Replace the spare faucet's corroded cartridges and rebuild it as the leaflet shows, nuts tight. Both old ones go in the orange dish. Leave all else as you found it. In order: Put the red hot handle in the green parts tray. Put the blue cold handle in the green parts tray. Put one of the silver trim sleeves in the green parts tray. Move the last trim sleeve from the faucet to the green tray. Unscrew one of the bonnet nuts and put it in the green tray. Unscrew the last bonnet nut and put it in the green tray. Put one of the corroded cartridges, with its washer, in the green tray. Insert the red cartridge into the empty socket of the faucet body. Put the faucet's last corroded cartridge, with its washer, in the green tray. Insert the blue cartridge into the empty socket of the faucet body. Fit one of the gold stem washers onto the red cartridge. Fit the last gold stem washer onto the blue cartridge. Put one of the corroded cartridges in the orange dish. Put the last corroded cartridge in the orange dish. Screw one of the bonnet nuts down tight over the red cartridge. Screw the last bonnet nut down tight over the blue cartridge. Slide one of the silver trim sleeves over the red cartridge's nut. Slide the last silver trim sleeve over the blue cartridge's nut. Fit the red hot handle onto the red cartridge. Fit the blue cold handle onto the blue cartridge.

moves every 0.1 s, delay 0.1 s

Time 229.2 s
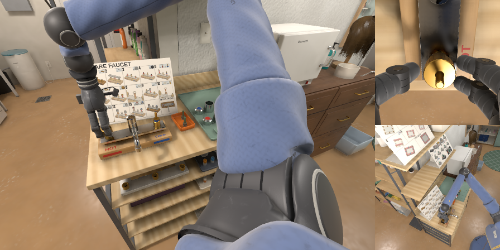C537 R419603379501600500533500405045t500465677i515534678m485533678e521480396 E444537

R500498498500450500500
R500499498500450501500
R500498497500451501500e500494496
R501498497501451500500
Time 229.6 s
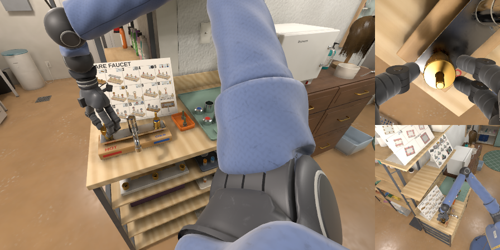C537 R419603379500600500588500452045t500465677i515534678m485533678e521476394 E444537

R500499497501450500500e498494496
R501499498500451500500
R501498498500451500500
R501498498500450500500e500493495
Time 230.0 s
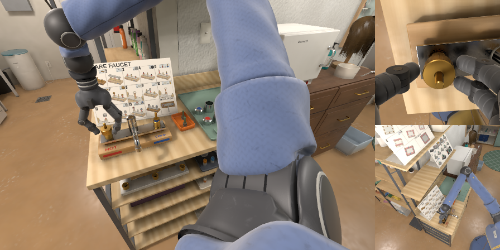C537 R420603379500600500594500533045t500465677i515534678m485533678e520472391 E444537

R501499498500450500500
R501498499500451500500
R501498499500451500500e500494496
R501498498500451501500
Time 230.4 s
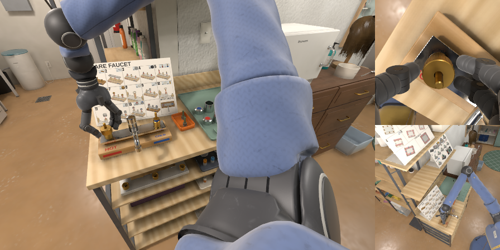C537 R420603379500600500547500588045t500465677i515534678m485533678e519468387 E444537

R502499499500451500500
R501498499501465500500
R500498499501485500500
hold
